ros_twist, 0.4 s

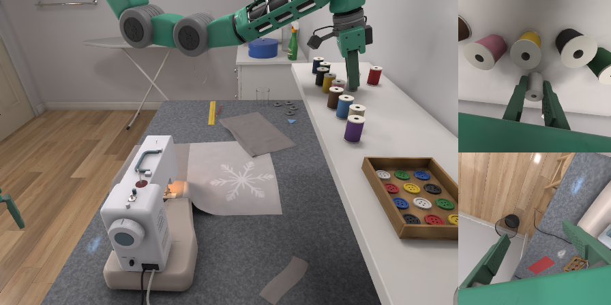R 228 -238 223, 0 0 -100, 0 100 0, 104. L 550 600 473, 19 18 -97, -67 74 0, 27. Base. Camera 936 -46 738, -69 47 -55, 58 81 -3

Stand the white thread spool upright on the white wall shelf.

right_twist: {linear: {x: 0.000, y: 0.000, z: 0.000}, angular: {x: 0.00, y: 0.00, z: 0.00}}
right_gripper: {position: 0.104}
left_twist: {linear: {x: 0.000, y: 0.000, z: 0.000}, angular: {x: 0.00, y: 0.00, z: 0.00}}
left_gripper: {position: 0.046}
cmd_vel: {linear: {x: 0.000, y: 0.000}, angular: {z: 0.000}}
